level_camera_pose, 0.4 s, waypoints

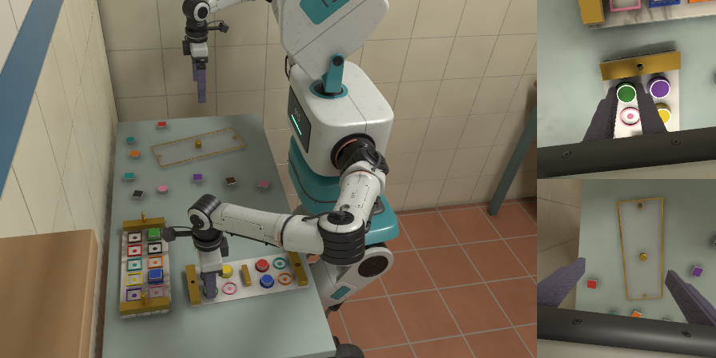R -184 813 1411, 0 100 0, 23 0 -97, 128. L -97 992 757, 0 100 1, -24 -1 97, 29. Base. Camera 1014, 3 64 76, 100 -5 0
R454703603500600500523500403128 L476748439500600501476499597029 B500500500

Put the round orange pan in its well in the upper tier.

L476747439500600500476500597039 B499500500
